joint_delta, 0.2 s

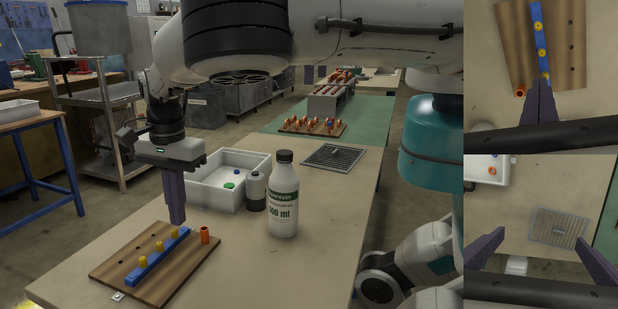R joints 120 53 -98 115 -67 97 -118, 381 -221 275, 0 0 -100, 0 -100 0, 128. L joints 99 50 -114 90 -84 73 -50, 501 302 70, 0 0 -100, 100 3 0, 0. Torso joints 241. Base. Camera 133 704 409, 47 -80 -37, -87 -49 -5

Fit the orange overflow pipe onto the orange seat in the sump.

R500500500501499499500500 L515526499579483506554540 B500500500
